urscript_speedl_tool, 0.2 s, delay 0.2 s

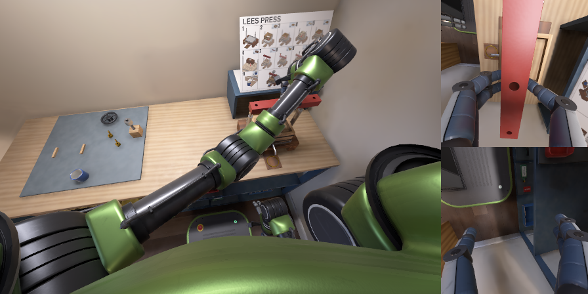R 194 823 61, -4 97 24, -15 -25 96, 126, tips 0 -75 146, 12 74 147, -12 74 147. L 254 425 444, 0 100 0, -16 0 99, 33, tips 0 25 144, 12 -25 146, -12 -25 146. Base. Head -9 60. Camera 1526, 0 87 50, 100 0 0

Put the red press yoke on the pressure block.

speedl(in_tool([0.000, 0.000, 0.000, 0.00, 0.00, 0.00]), a=5) # right
rq_move(0) # right
set_thumb([0.000, 0.000, 0.000]) # right
set_index([0.000, 0.000, 0.000]) # right
set_middle([0.000, 0.000, 0.000]) # right
speedl(in_tool([0.004, 0.026, 0.028, 0.01, 0.01, 0.00]), a=5) # left
rq_move(218) # left
set_thumb([0.000, 0.000, 0.000]) # left
set_index([0.000, 0.000, 0.000]) # left
set_middle([0.000, 0.000, 0.000]) # left
set_base([0.000, 0.000, 0.00])
set_head([0.00, 0.00])
